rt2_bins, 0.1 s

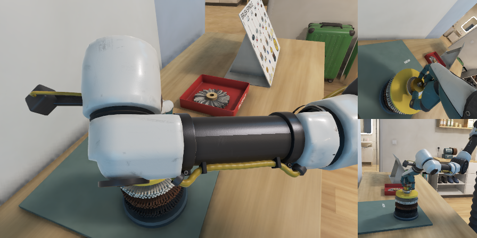R 518 -401 949, 1 0 -100, -22 -98 -1, 20, tips 16 23 107, 18 70 108, 6 45 63, -10 42 56, -22 42 51. Base. Camera 513 -91 1250, -15 -77 -62, -97 24 -6

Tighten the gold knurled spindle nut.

0 127 128 128 126 128 102 243 128 128 128 128 128 128 128 128 128 128 128 128 128 128 128 128 128 128
